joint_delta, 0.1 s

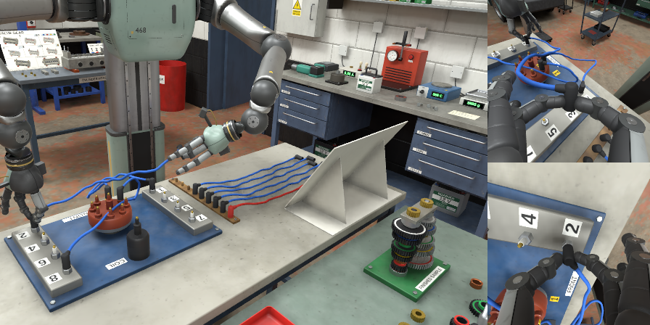R joints 90 69 -125 92 -57 2 -94, 428 -482 87, -6 4 -100, -89 -45 3, 13, tips 0 -16 144, 23 78 145, 0 14 147, -23 79 145. L joints 71 16 -92 64 -61 47 105, 472 -80 200, -52 -71 -48, -80 59 -1, 9, tips 0 16 129, 23 -78 145, 0 -11 131, -23 -78 145. Torso joints 913. Base. Camera 1455 -568 672, -74 53 -41, 56 82 6

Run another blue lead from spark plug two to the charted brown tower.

R508506503507489500500499t500500500i500500500m500500499r500500500 L500499500499501500500491t500491495i500499499m500517489r500500500 B500500500
